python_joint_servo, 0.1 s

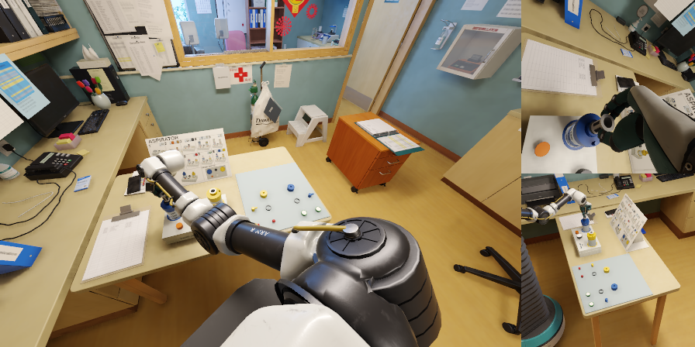R joints 50 -11 50 9 -67 -28, 669 -67 972, 0 0 -100, 84 55 0, 18, tips 14 30 124, 23 64 125, 6 62 125, -10 42 59, -22 40 54. Torso joints 457. Base. Head -43 45. Camera 53 -58 1562, 52 -48 -71, -68 -73 0
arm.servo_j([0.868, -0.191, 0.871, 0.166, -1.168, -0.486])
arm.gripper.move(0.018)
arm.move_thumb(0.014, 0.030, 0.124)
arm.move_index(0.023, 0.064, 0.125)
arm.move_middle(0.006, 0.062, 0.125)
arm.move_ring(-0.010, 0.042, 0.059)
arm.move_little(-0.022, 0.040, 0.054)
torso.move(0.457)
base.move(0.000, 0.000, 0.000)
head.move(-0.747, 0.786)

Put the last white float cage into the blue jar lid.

arm.servo_j([0.868, -0.189, 0.850, 0.169, -1.146, -0.492])
arm.gripper.move(0.003)
arm.move_thumb(0.015, 0.035, 0.123)
arm.move_index(0.023, 0.062, 0.125)
arm.move_middle(0.006, 0.059, 0.124)
arm.move_little(-0.021, 0.040, 0.053)
